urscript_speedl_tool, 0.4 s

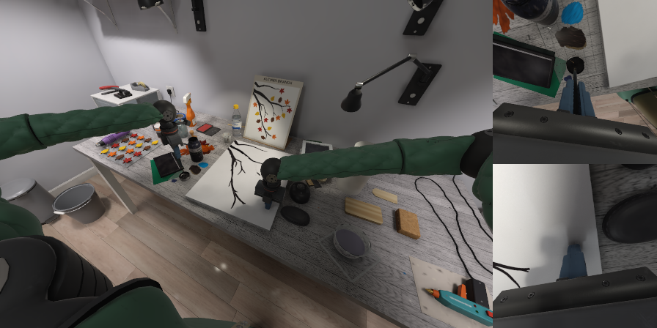R 92 614 432, 0 100 0, 91 0 -41, 0. L -316 492 627, -1 100 0, 59 0 -80, 7. Base. Head 21 41. Camera 1404, 0 66 75, 100 0 0

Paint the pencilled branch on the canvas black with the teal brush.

speedl(in_tool([0.001, 0.000, 0.001, 0.00, 0.00, 0.00]), a=5) # right
rq_move(254) # right
speedl(in_tool([-0.002, -0.002, 0.061, 0.00, 0.00, 0.00]), a=5) # left
rq_move(255) # left
set_base([0.000, 0.000, 0.000])
set_head([0.00, 0.00])
